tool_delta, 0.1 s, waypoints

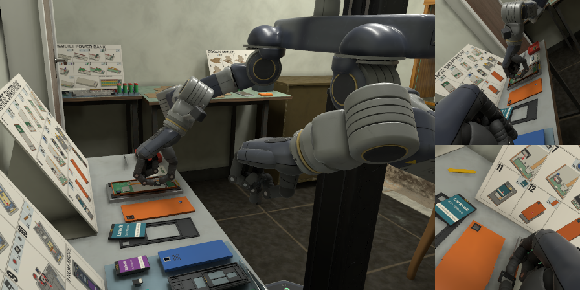R -132 345 762, 8 99 -13, -93 2 -36, 3, tips 18 33 106, 18 59 108, 6 44 66, -10 41 60, -21 40 53. L 66 241 502, -23 94 25, 63 34 -70, 0, tips 21 -44 80, 17 -48 124, 6 -44 75, -10 -40 66, -22 -39 60. Base. Camera 380, 1 30 95, 100 -3 0

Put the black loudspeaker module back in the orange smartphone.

R464470502503499498498t500503498i501497499m500500500r500500500l500500500 L500499500500500500500t500500500i500500500m500500500r500501501l500501501 B500500500
